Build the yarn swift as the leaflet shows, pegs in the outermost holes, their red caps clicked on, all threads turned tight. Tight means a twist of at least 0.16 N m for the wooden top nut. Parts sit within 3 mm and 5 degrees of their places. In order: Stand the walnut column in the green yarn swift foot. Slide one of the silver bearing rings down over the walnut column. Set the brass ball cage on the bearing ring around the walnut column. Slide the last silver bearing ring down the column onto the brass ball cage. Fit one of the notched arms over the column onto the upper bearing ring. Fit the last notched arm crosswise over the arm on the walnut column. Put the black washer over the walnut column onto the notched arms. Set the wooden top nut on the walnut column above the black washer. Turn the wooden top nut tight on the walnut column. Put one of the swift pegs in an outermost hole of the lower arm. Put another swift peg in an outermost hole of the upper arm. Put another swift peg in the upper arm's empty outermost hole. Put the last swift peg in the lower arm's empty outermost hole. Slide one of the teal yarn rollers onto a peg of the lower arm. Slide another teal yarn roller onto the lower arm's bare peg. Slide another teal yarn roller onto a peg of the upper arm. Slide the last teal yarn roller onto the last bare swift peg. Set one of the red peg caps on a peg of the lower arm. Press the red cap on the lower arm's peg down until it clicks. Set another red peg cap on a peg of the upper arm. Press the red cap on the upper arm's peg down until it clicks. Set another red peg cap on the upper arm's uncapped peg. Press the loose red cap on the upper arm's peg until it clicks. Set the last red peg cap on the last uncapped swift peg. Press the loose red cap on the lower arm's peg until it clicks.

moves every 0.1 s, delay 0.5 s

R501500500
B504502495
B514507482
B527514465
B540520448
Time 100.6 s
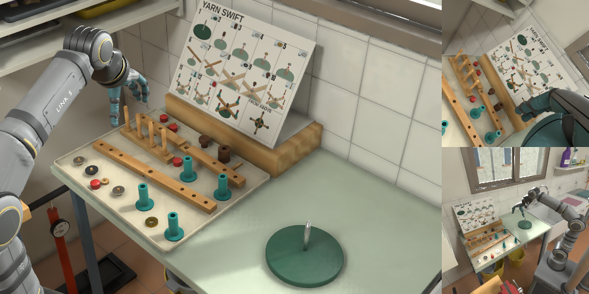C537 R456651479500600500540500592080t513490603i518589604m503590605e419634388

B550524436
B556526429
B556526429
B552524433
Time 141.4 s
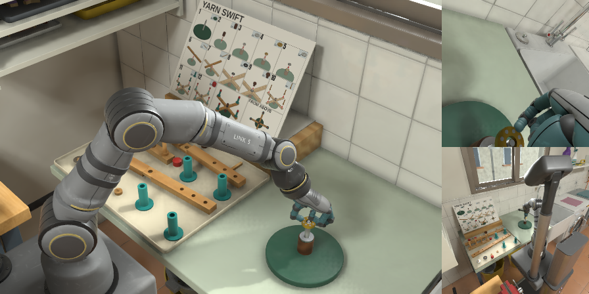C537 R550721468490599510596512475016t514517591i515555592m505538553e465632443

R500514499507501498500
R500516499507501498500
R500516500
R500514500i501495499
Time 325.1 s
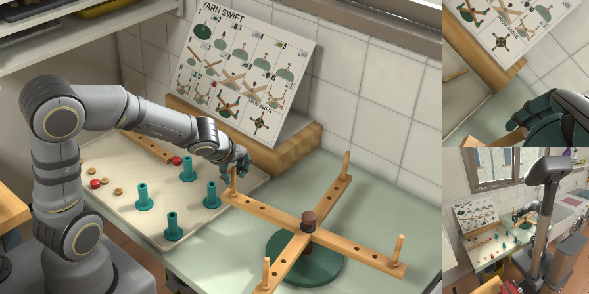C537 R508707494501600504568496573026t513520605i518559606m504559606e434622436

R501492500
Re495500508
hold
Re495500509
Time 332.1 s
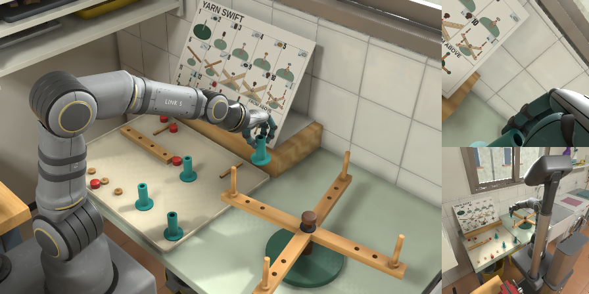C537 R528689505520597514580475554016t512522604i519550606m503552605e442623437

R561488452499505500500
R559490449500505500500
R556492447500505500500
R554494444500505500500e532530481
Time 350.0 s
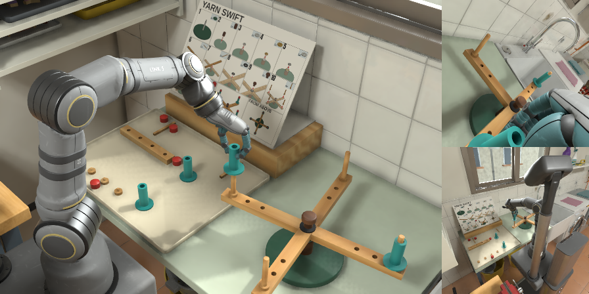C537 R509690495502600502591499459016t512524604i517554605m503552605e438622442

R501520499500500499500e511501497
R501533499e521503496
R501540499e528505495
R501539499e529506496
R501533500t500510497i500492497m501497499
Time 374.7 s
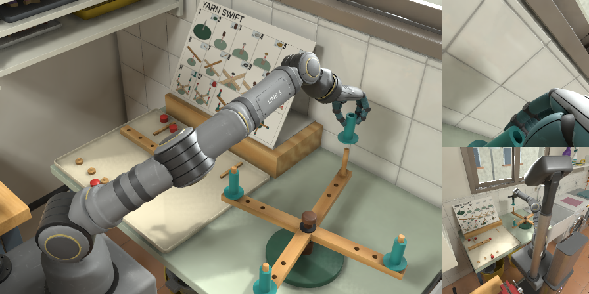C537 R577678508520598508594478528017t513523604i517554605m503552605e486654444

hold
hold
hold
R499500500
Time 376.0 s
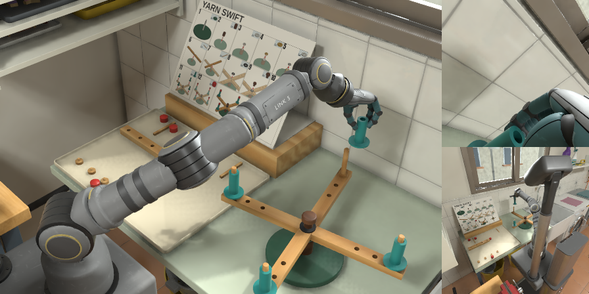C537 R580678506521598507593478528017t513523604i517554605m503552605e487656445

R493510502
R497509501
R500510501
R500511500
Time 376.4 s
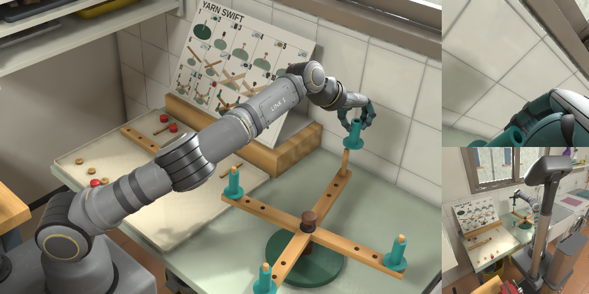C537 R576681507522597511593476527017t513523604i517554605m503552605e486652439

R500512500
R500509500
hold
hold
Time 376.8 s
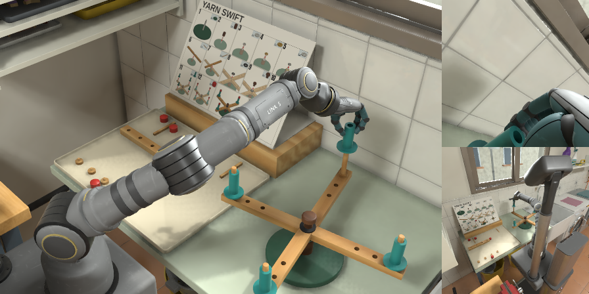C537 R574684508522597512593475527017t513523604i517554605m503552605e485652437

hold
hold
R501507501
R501516502501500500500
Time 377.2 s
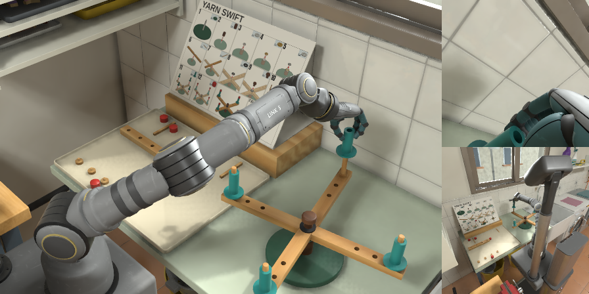C537 R574687508522597512593475527017t513523604i517554605m503552605e486652436

R501525502
R501531502
R501533501e506509498
R501534502
R502530502499500500500
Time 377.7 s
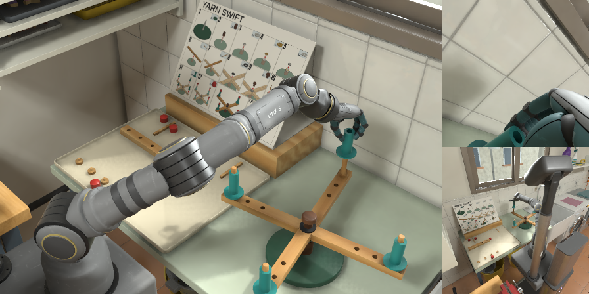C537 R574688508522597512593475527017t513523604i517554605m503552605e486653436

R502525503497500501500
R502518503496500502500
R502514503496500503500t501510497i500494498m500497499
R501509502t500503500i500498500m500499500
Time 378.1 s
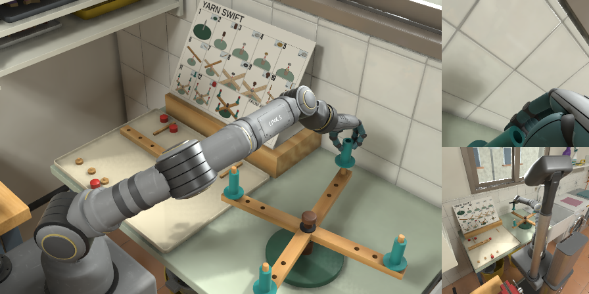C537 R575698509522597513593475526017t513523604i517554605m503552605e487655436

Rt500499500i500501500m500501500
Rt500499500i500501500m500501500
R500500500t500499500i500502500m500502500
Rt500498500i500503500m500503500
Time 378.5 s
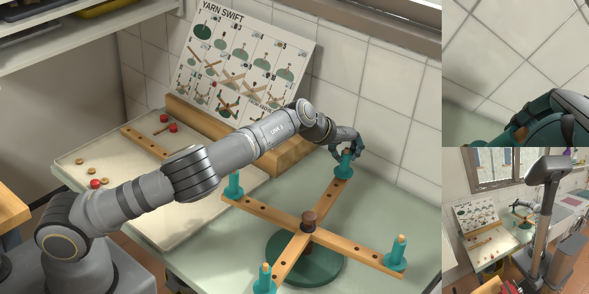C537 R575705509521597510593477527017t513523604i517554605m503552605e489658438

Rt500494500i500506500m500507500
Rt500493500i500507500m500510500
Rt500495500i500506500
hold
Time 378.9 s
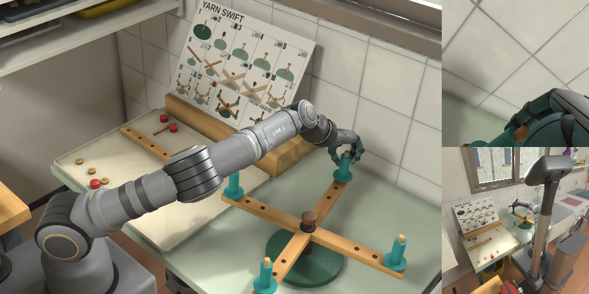C537 R575707510519598509594479527020t513521605i518555605m503553605e489659439

hold
hold
hold
hold
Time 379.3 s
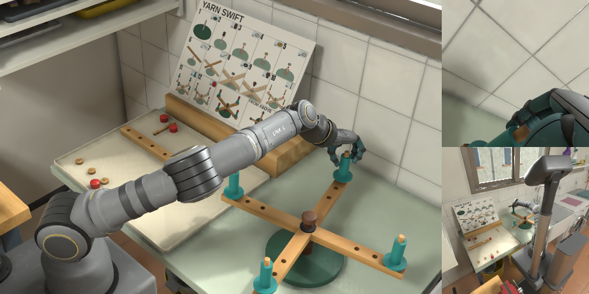C537 R575707510519598509594479527032t512516605i518561605m503561605e489659439

R500493500
R501484500
R501472500
R497464501t500499500i500501500m501501500
R482464508499497500500e492484497
R463471516499494500500e487478491
R446485523499490501500e485475487
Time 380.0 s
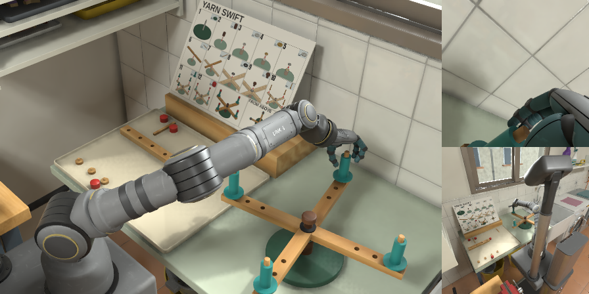C537 R575707510519598509594479527036t512515605i518564605m503564605e489658439

R436499526499488501500e483474486
R432509528499486501500e484477488
R431516529499485501500
R431519529499484502500
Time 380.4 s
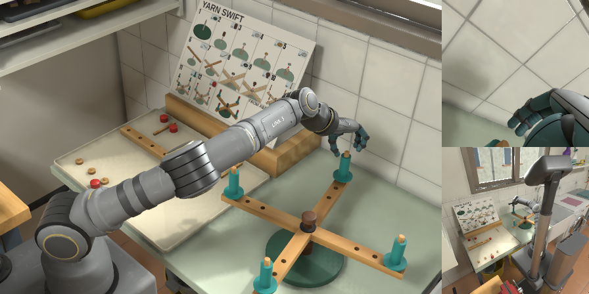C537 R573697511519598509594479529038t512514605i518564605m504565605e487654439

R431521529499484502500
R431522529499484502500e490489502
R431524529499485502500e493492505
R432525528499485502500e495495508
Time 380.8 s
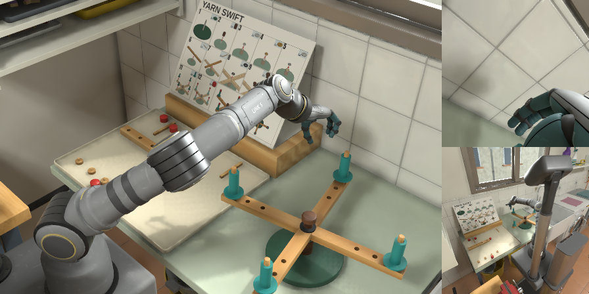C537 R554696519518598510589479540038t512514605i518565605m504565605e482646435

R433526528499485502500e497497511
R433526528499485501500e498499515
R433527528498484501500e500502518
R434528528498484501500e502504521
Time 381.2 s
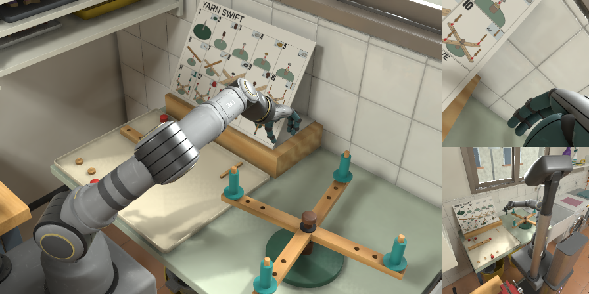C537 R533702528515598512582481555038t512514605i518565605m504565605e478642435

R434529528498484501500e504507524
R435530527499484501500e505510527
R435531527499485501500e505514530
R438533526499485501500
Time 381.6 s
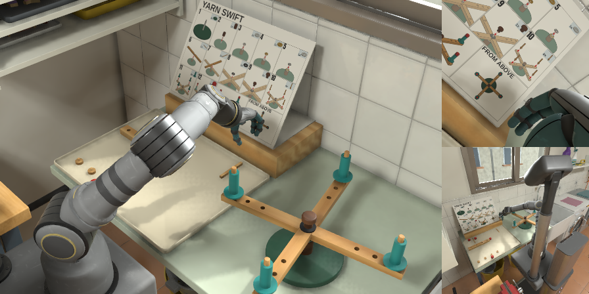C537 R512710536512598513572483567038t512514605i518565605m504565605e477641439

R442533524499487501500
R453530520499490501500
R465525514
R480517508
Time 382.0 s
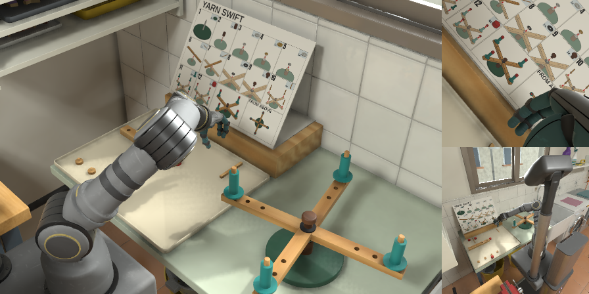C537 R492719545509599512560485579038t512514605i518565605m504565605e478644447

R490509504
hold
hold
hold
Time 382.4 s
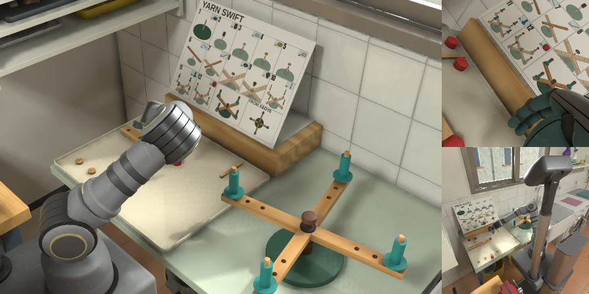C537 R474729552507599512549486586038t512514605i518565605m504565605e479649457

hold
hold
R501499499
R502499499
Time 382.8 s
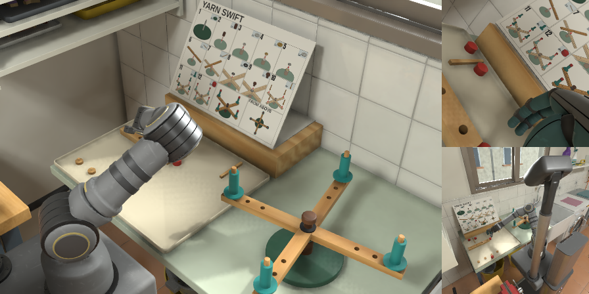C537 R470732554506599512548486587038t512514605i518565605m504565605e479651459

hold
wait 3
R499507500
R498515500501499499500
R498522500
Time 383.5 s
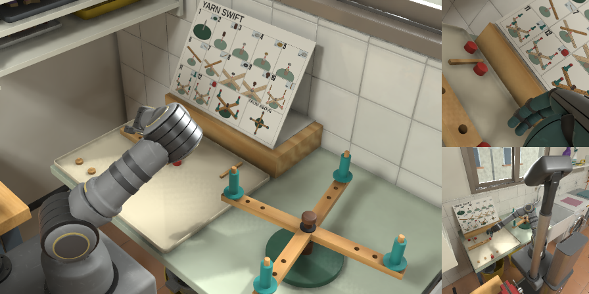C537 R471732553506599512548486587038t512514605i518565605m504565605e479651459

R498524500t500503500i500498500m500497500
R499522500t500505500i500495500m500495500
R500518500500500500500t500505500m500495500
R500512500t500505500i500495500m500495500
Rt500505500i500495500m500495500
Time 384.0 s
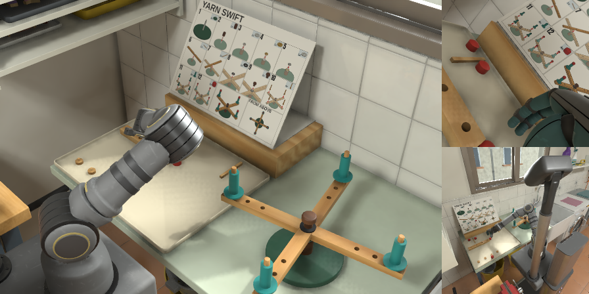C537 R470735553507599513547486587038t512514605i518565605m504565605e480653460

Rm500495500
Rt500505500i500495500m500495500
Rt501500500i500499500m500495500
Rt500502499m500499499
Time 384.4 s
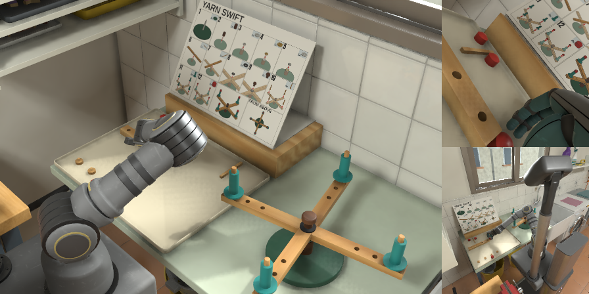C537 R470742554507599513547485587028t512519605i518560605m504560605e482657462

R501500499t501508498i500496499m500498499
Rt501515496i500492498m500497498
Rt501511497i500494498
Ri499493498
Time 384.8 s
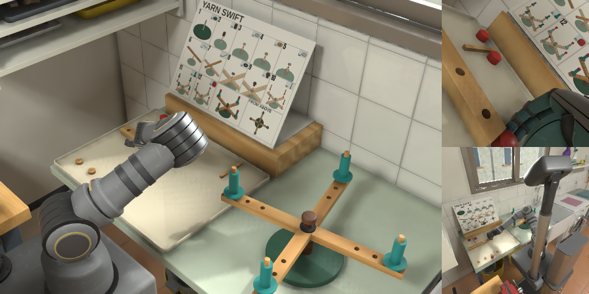C537 R470742554507599513547485587021t512521605i518556605m504555606e482657462

R500499500t500510498m500496499
R500495500
R502489499t501511497i500492498
R510483496
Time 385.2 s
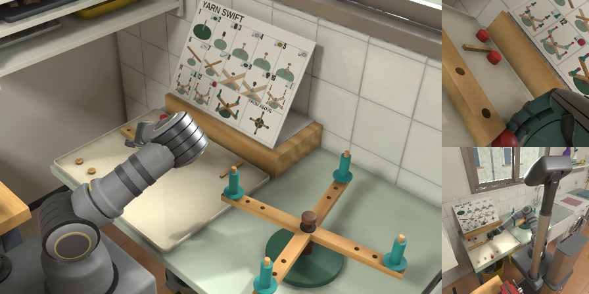C537 R470742553507599513547485587019t513523604i518556605m504555605e482657462

R520478491500501500500t501512497m500495498
R535474483500504500500e500481472
R547470476500506500500
R557469470500509500500i499492498
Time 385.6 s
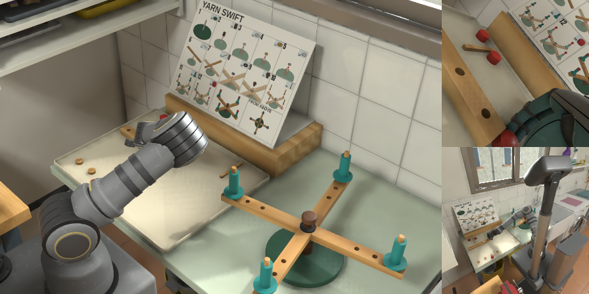C537 R470741553507599513547486587019t512523604i517556605m504555605e481656462

R562469467499510500500t501513496
R563470465499511500500
R563471463499512500500i500491497
R563473461500512500500t501513496e490484467
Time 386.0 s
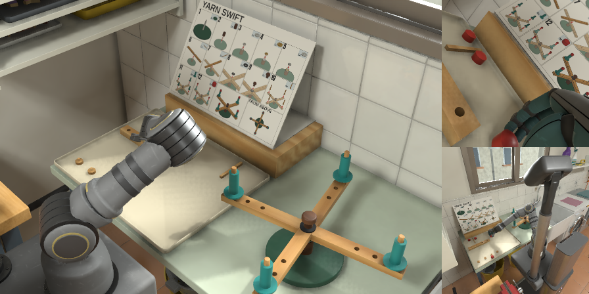C537 R478734550507599513550485586019t512523604i518555605m503554605e481651455

R562473460500512500500t501514496i500490497m500495498e491488469
R562474459500512500500e493492470
R561474457500512500500e494494472
R560476455499512500500e495497473
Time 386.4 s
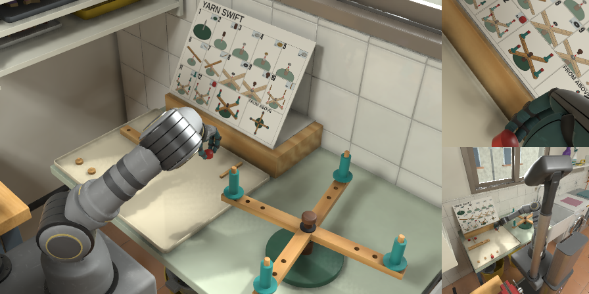C537 R497725540509599511559486580019t513524604i518556605m503554605e478644443

R559476454499512499500e497499474
R559477453499512499500
R558477452500511500500
R557478450500511500500
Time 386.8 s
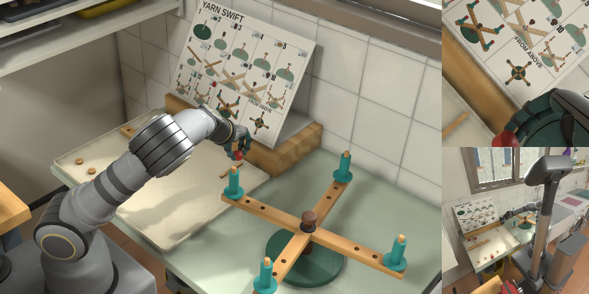C537 R516717527510599510569486572018t512523604i518555605m503554605e476640434

R556478449500512500500e503510477
R555479448499512500500e504511479
R554479447499512500500e505512481
R552480445499512500500e505512483
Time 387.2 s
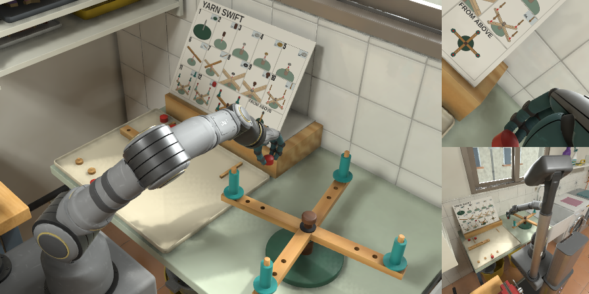C537 R535710513511599508577486563018t512523604i518555605m503554605e475640426

R551481443500512500500e506513485
R550481442500512500500e506513487
R549482442500512500500e507514490
R547483440499512500500e508515492
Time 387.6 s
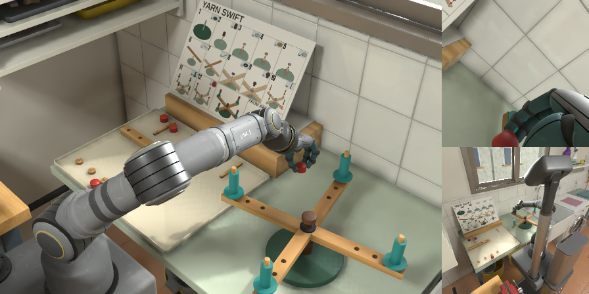C537 R552703497512599506584487553018t512523604i518555605m503554605e477644419

R546484439499512500500e510516495
R545485438499511500500e511517498
R543487437499511500500e513519500
R541491437499511499500e514521502
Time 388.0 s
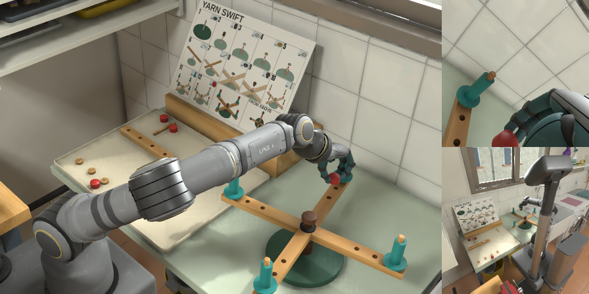C537 R567697480512599505590487542018t512523604i518555605m503554605e479648415

R537496440499510499500
R530503450
R523507461500504500500
R514507477500502500500
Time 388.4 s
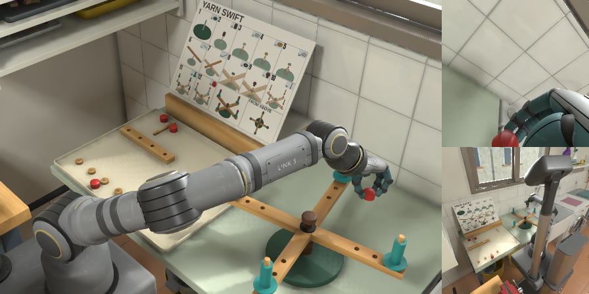C537 R581692461512599503594487531018t512523604i518555605m503554605e482653414

R507504488
hold
hold
hold
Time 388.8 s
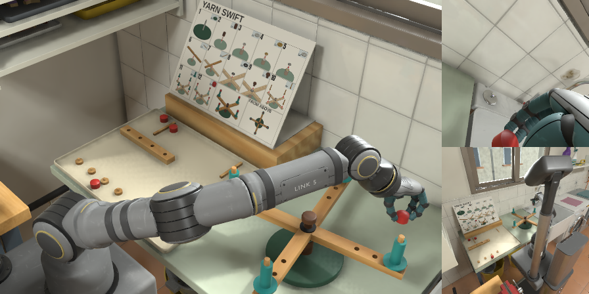C537 R592692444513599501597487523018t512523604i518555605m503554605e486660415

hold
hold
hold
R499500502
hold
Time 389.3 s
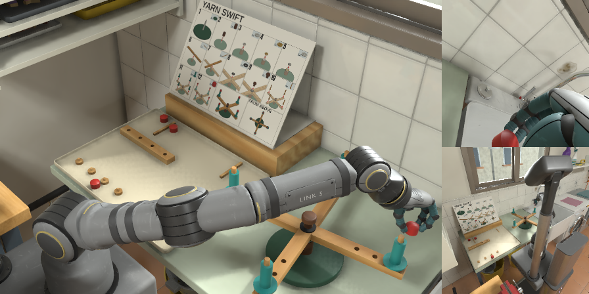C537 R594693441513599501597487522018t512523604i518555605m503554605e487661415

hold
hold
R500499500
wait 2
R496502501501500498500
R492505501503500497500
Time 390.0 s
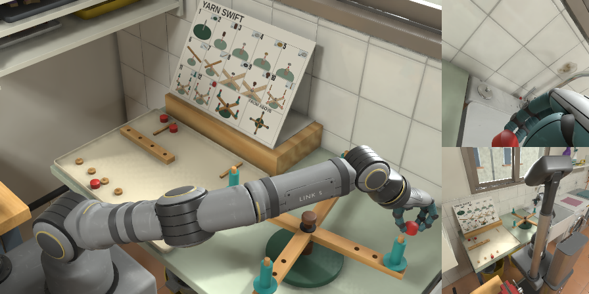C537 R593693442513599501597487522018t512523604i518555605m503554605e487661415

R489507501504500497500
R490507501504500497500
R493507501
R496507501
R498507501
R499507500
R500509500
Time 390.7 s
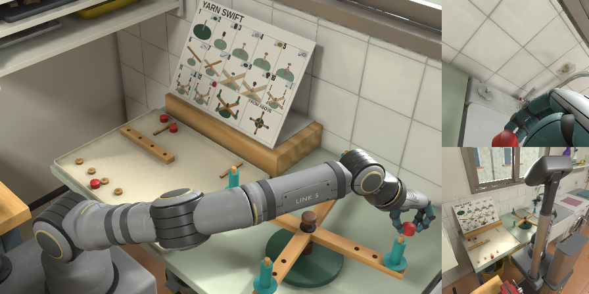C537 R591695442516599504596484521018t512523604i518555605m503554605e484659410

R500510500
hold
hold
R500502501
